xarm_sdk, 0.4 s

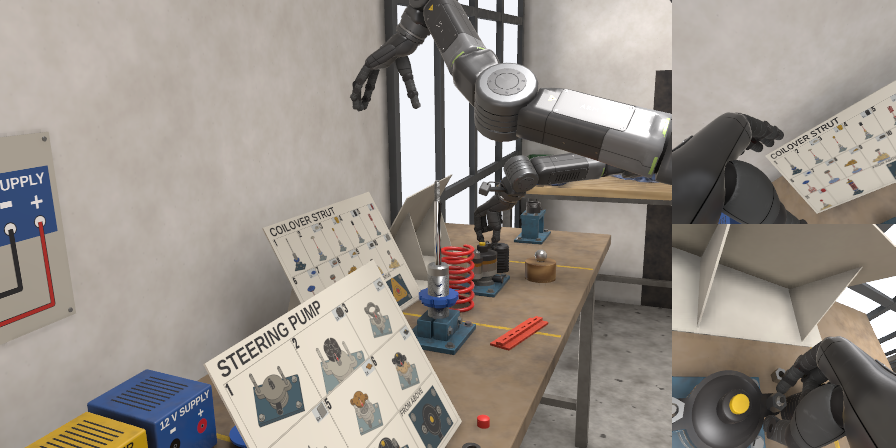R 525 -380 107, -1 -1 -100, 84 -54 0, 15, tips 15 25 124, 16 65 126, 7 45 64, -10 42 56, -22 42 51. L 614 46 502, 0 0 -100, -100 0 0, 96, tips 15 12 123, 21 -106 124, 4 -106 125, -13 -107 122, -28 -104 102. Base. Camera 78 1254 567, 47 -85 -23, -88 -48 -5
right.set_servo_cartesian([525.0, -380.2, 106.5, -179.8, 0.6, 57.2])
right.set_gripper_position(135)
right.move_thumb(15.3, 24.6, 124.4)
right.move_index(16.5, 64.9, 125.7)
right.move_middle(6.8, 44.8, 63.8)
right.move_ring(-9.9, 41.7, 56.3)
right.move_little(-22.3, 42.0, 51.4)
left.set_servo_cartesian([613.6, 46.0, 501.6, 179.9, 0.2, -89.9])
left.set_gripper_position(850)
left.move_thumb(15.1, 12.0, 123.1)
left.move_index(21.1, -105.7, 124.2)
left.move_middle(4.0, -106.2, 125.3)
left.move_ring(-12.5, -106.9, 121.5)
left.move_little(-28.1, -104.4, 102.2)
base.move(0.0, 0.0, 0.0)

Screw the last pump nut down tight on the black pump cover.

right.set_servo_cartesian([525.8, -379.2, 106.9, -180.0, 0.2, 58.0])
right.set_gripper_position(76)
right.move_thumb(14.9, 30.8, 124.2)
right.move_index(15.8, 59.8, 125.7)
right.move_middle(5.8, 43.2, 74.1)
right.move_ring(-9.8, 39.8, 66.6)
right.move_little(-21.5, 38.7, 60.1)
left.set_servo_cartesian([614.2, 46.7, 501.3, 179.9, 0.1, -89.9])
